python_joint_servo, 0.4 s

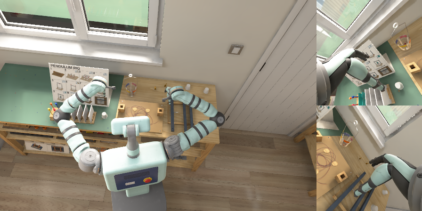R joints 66 96 -16 130 123 -108 90, 440 -288 279, 0 0 -100, 100 0 0, 81, tips 13 -10 103, 18 89 104, 3 90 105. L joints 99 51 -41 103 118 -137 114, 549 112 313, 0 0 -100, -100 0 0, 81, tips 13 10 103, 18 -89 104, 3 -90 105. Torso joints 165. Base. Camera -341 41 1486, 51 -18 -84, -22 -97 7
right.servo_j([1.145, 1.667, -0.273, 2.263, 2.150, -1.885, 1.579])
right.gripper.move(0.081)
right.move_thumb(0.013, -0.010, 0.103)
right.move_index(0.018, 0.089, 0.104)
right.move_middle(0.003, 0.090, 0.105)
left.servo_j([1.728, 0.893, -0.713, 1.796, 2.055, -2.389, 1.994])
left.gripper.move(0.081)
left.move_thumb(0.013, 0.010, 0.103)
left.move_index(0.018, -0.089, 0.104)
left.move_middle(0.003, -0.090, 0.105)
torso.move(0.165)
base.move(0.000, 0.000, 0.000)

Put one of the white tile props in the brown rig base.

right.servo_j([1.179, 1.657, -0.294, 2.272, 2.160, -1.909, 1.606])
left.servo_j([1.718, 0.907, -0.704, 1.808, 2.059, -2.385, 1.990])
base.move(0.013, -0.061, 0.054)
